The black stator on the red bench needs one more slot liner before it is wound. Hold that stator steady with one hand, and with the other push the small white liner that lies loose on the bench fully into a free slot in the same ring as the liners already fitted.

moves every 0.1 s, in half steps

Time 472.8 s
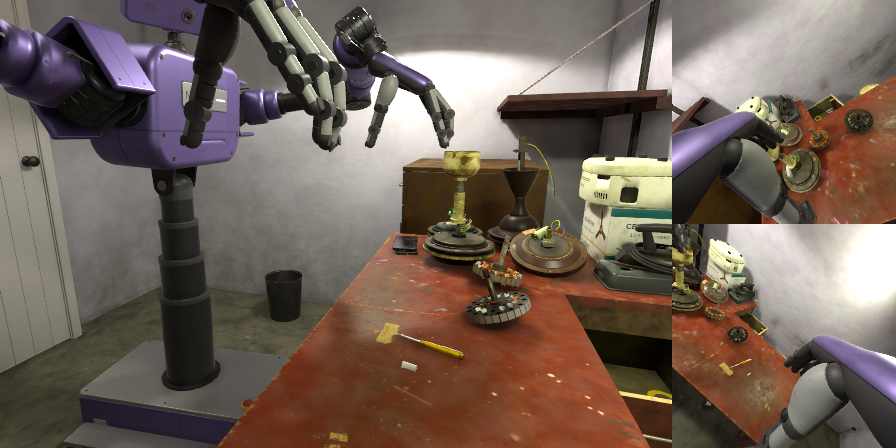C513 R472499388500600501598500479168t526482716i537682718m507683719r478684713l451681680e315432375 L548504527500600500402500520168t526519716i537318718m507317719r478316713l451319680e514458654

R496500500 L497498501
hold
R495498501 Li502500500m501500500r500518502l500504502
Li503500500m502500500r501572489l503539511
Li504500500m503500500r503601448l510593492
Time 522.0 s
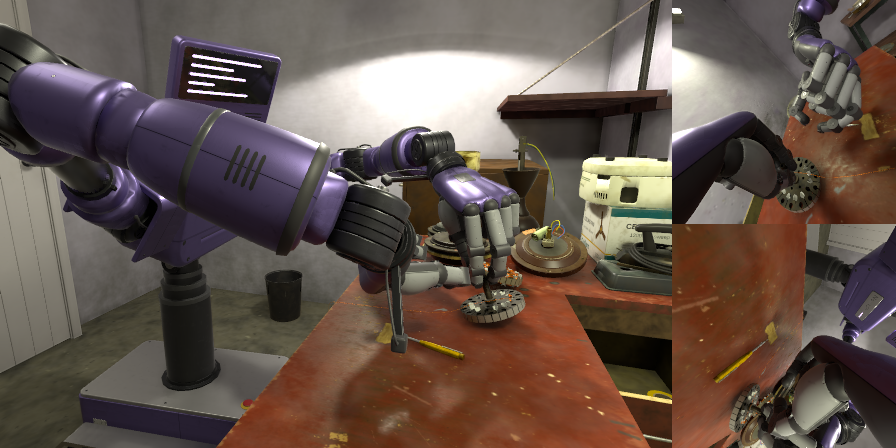C513 R548568426583531547445533577012t529555696i530610698m511576629r482571616l463568604e395485376 L573571443520595476484527595000t527431717i542410719m510404719r482424598l461427589e518525606

R492484490 L501498510493504505500t500495499i499502500m500503499e506524501
R496492495 L501498505t500498500i500501500m500501500l501500500e499522490
L499498502499500502500t500501500i500499500m500499500l500500501e496520484
R497498501 Lt500502500i500497500m500498500l500500501
Lt500503500i500495501m500496500l501500500
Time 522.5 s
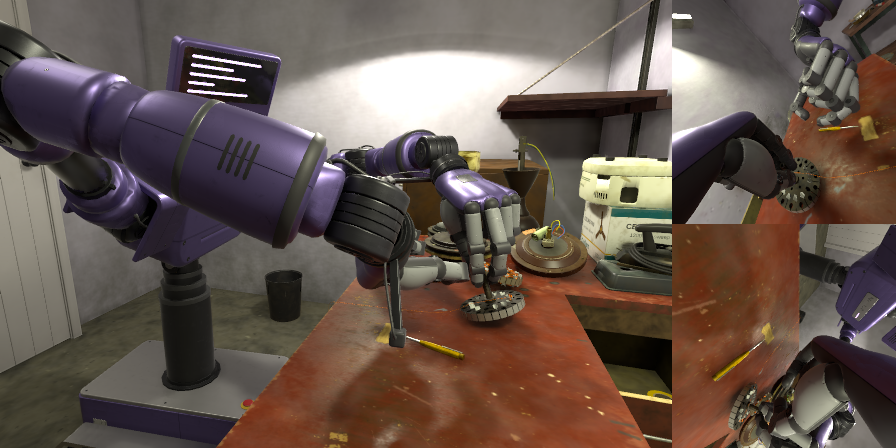C513 R547566425582531547444532576012t529555696i530610698m511576629r482571616l463568604e395484376 L574571444517595472485530594001t527432717i542409719m510403719r482424598l461427590e519525609

Lt500504500i500494501m500495500l501500500
Lt500514500i500484501m500488500r501504505l502503506
Lt500518500i499491498m500487501r500502505l501501506
Lt500511500i500487499m500491500r500503511l501501507
Lr500501507l501501503
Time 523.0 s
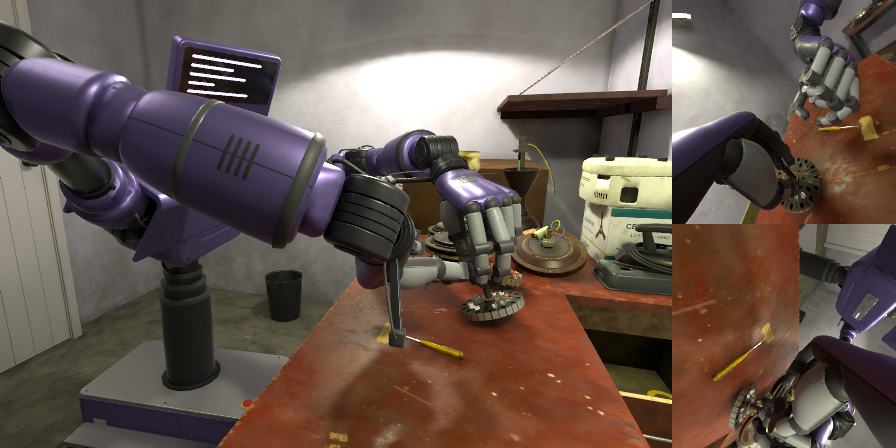C513 R547566425582531547444532576012t529555696i530610698m511576629r482571616l463568604e395484376 L574571444517595473485530594034t526450717i541393719m511387719r482428605l461429596e519525609

Lt500499500r500501504l501501503
Lr500500504l500500503
Ll500500503
Lr500500504l501500503
Lr500501503
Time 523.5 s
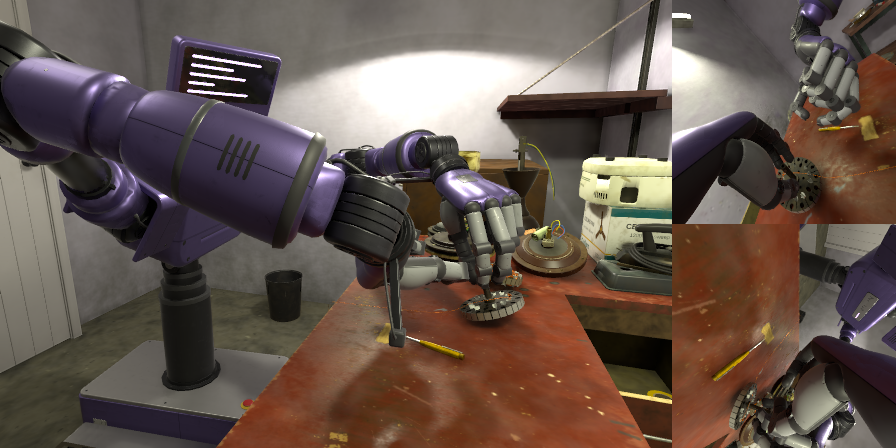C513 R547566425582531547444532576012t529555696i530610698m511576629r482571616l463568604e395484376 L574571444517595473485530594036t527449717i542387719m511387719r483429614l462430602e519525609

Ll501501502
hold
Lr500500501l501501502
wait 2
L496496502
L495488504
L493476505
L489460507
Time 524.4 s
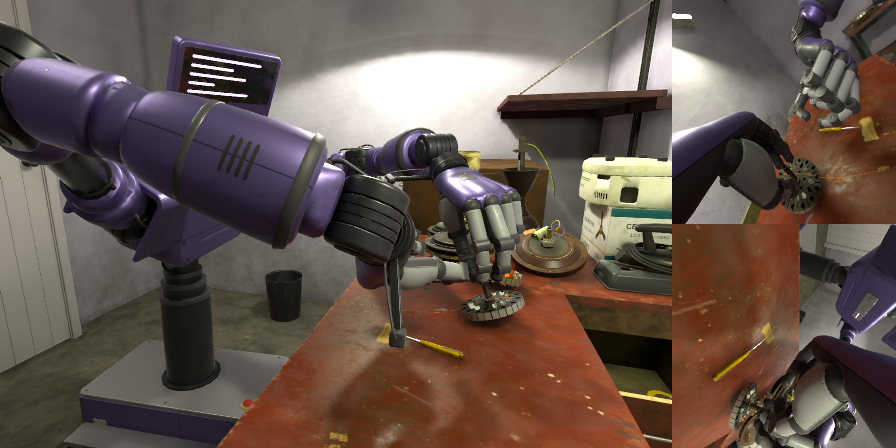C513 R547566425582531547444532576012t529555696i530610698m511576629r482571616l463568604e395484376 L573569444517595472485530594036t527449717i542387719m511387719r483430616l463431604e519524610

L487444511
L487422511e489474487
L487412511e483450481
L490426506e482462480
L494452503e487488474
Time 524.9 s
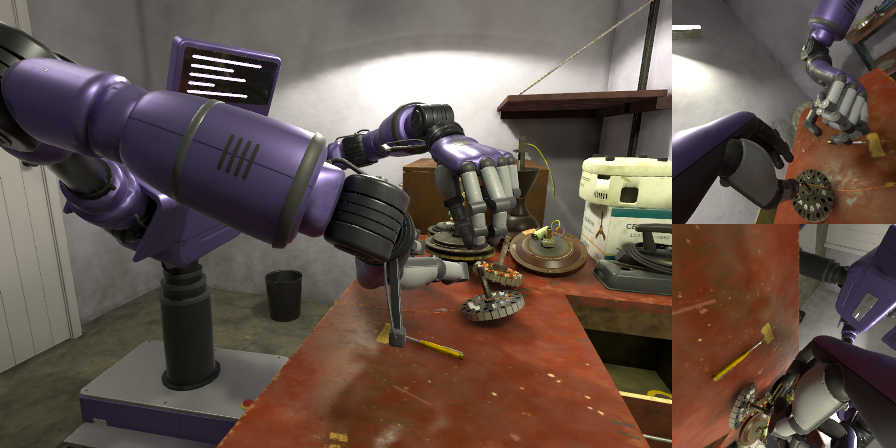C513 R547566425582531547444532576012t529555696i530610698m511576629r482571616l463568604e395484376 L571550446517595472485530594036t527449717i542387719m511387719r483430616l463431604e517511611

L497482501
hold
L496500502
hold
hold
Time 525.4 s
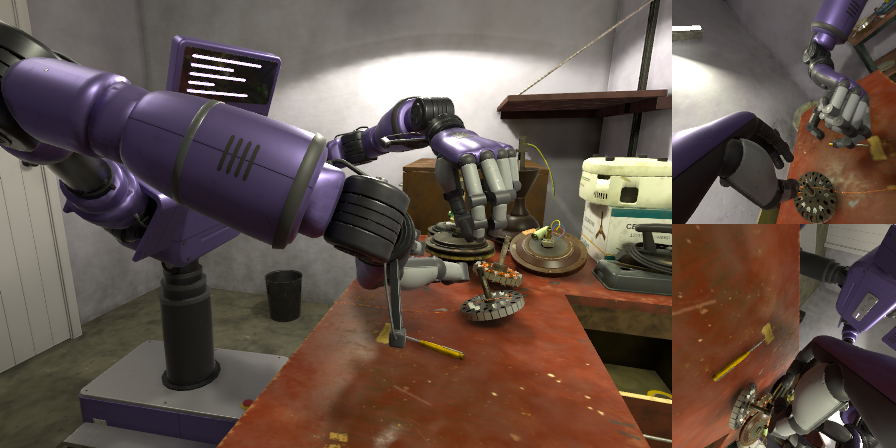C513 R547566425582531547444532576012t529555696i530610698m511576629r482571616l463568604e395484376 L571548446517595473485530594036t527449717i542387719m511387719r483430616l463431604e516510611

hold
hold
L497500501
L497498501
hold
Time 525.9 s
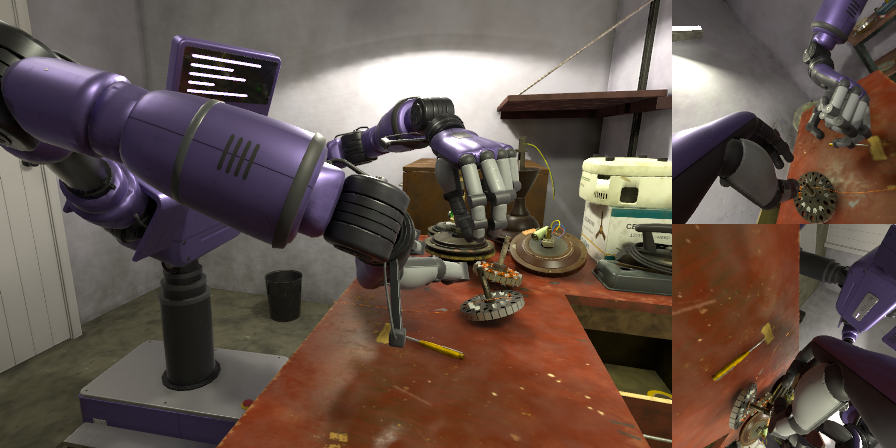C513 R547566425582531547444532576012t529555696i530610698m511576629r482571616l463568604e395484376 L571548446517595473485530594036t527449717i542387719m511387719r483430616l463431604e516510611

hold
hold
hold
hold
hold
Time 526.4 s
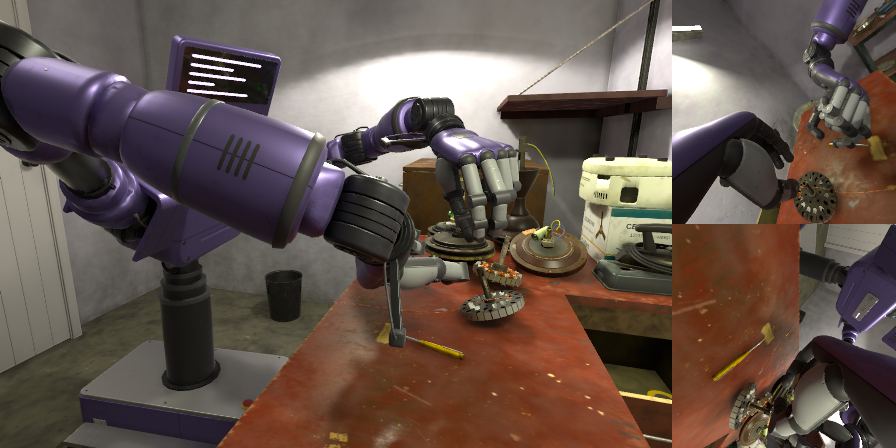C513 R547566425582531547444532576012t529555696i530610698m511576629r482571616l463568604e395484376 L571548446517595473485530594036t527449717i542387719m511387719r483430616l463431604e516510611

done
